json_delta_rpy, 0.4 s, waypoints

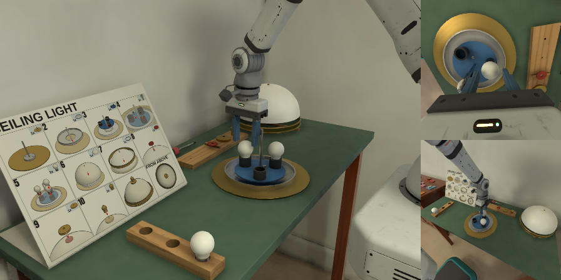R 577 -87 100, 0 0 -100, 100 2 0, 52. Base. Camera -10 744 497, 61 -70 -37, -76 -65 -1

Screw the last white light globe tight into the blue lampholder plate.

{"arm": {"position": {"x": -21.5, "y": 42.7, "z": 50.1}, "rotation": {"roll": 0.0, "pitch": -0.1, "yaw": 14.3}}}
